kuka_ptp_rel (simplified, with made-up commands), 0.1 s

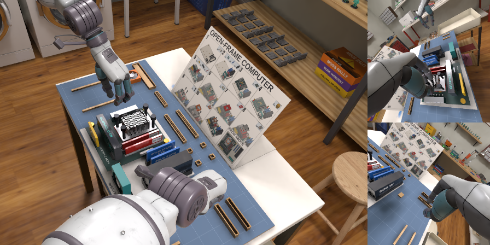R joints 138 69 -129 100 -93 36 -166, 751 -429 183, 0 0 -100, 95 32 1, 8, tips 21 38 153, 23 79 155, 8 55 93. L joints 127 41 -116 111 84 -34 13, 672 22 175, 1 1 -100, -50 87 0, 19, tips 21 -38 154, 34 -78 155, 9 -78 155. Torso joints 470. Camera 501 -738 926, 33 58 -75, 91 -41 8

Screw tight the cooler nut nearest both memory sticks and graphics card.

R: PTP_REL {A1 0.14, A2 0.08, A3 0.03, A4 0.10, A5 -0.05, A6 0.10, A7 0.04}
L: PTP_REL {A1 -0.26, A2 -1.40, A3 0.54, A4 -0.82, A5 1.56, A6 -0.20, A7 -2.21}
L: GRIP(18.9)
